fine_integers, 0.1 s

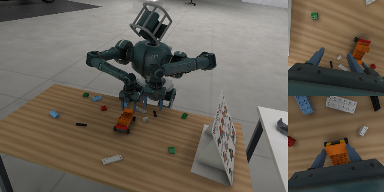R 418 39 74, -1 1 -100, -21 98 1, 63. L 479 218 192, 1 0 -100, 21 -98 0, 73. Base. Camera 1407 548 828, -80 -33 -50, -42 90 7
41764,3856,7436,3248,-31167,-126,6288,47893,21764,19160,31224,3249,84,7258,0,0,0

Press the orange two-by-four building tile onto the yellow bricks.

41777,3873,7396,3239,-31167,-121,5291,47898,21756,19136,31224,3252,80,7258,-2,-2,0
